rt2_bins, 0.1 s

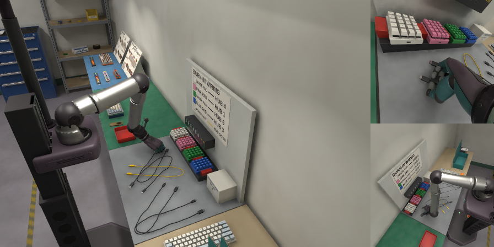R 482 209 795, 17 18 -97, 72 -69 0, 4, tips 17 32 106, 19 58 108, 7 44 74, -10 40 66, -22 39 60. Base. Camera 150 -1077 1838, 31 78 -54, 92 -38 -2

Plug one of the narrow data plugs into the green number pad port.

0 128 128 128 128 128 128 247 128 128 128 128 127 128 128 128 128 128 128 128 128 128 128 128 128 128
